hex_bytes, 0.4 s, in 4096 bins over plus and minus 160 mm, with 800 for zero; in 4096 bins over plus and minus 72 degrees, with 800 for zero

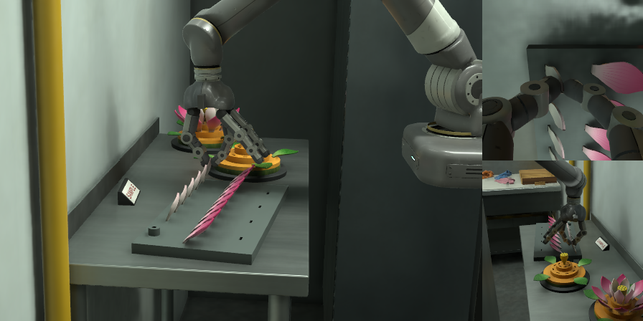R -58 445 1767, 5 100 -1, 97 -5 -24, 0, tips 0 -14 176, 30 118 162, 0 10 178, -30 118 163. Base. Camera 527, 1 25 97, 100 -2 0

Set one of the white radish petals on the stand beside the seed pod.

8E48846108027FF81CFFF8008008008007E48108008008008007A9839800800800
